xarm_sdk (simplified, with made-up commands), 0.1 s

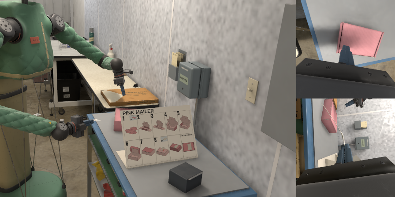R 666 -240 184, 28 96 -4, -11 7 99, 0. L 629 261 195, 29 2 -96, 36 -93 10, 0. Base. Camera 1493 -1657 893, -32 89 -33, 93 36 6
right.set_servo_cartesian([666.2, -239.9, 183.5, 92.2, 7.3, 163.9])
right.set_gripper_position(1)
left.set_servo_cartesian([629.4, 260.9, 194.9, 174.3, -15.9, 23.1])
left.set_gripper_position(0)
base.move(0.0, 0.0, 0.0)

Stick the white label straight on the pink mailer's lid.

right.set_servo_cartesian([651.8, -186.7, 183.4, 91.8, 8.2, 168.9])
right.set_gripper_position(2)
left.set_servo_cartesian([630.5, 245.5, 190.5, 173.6, -15.0, 23.7])
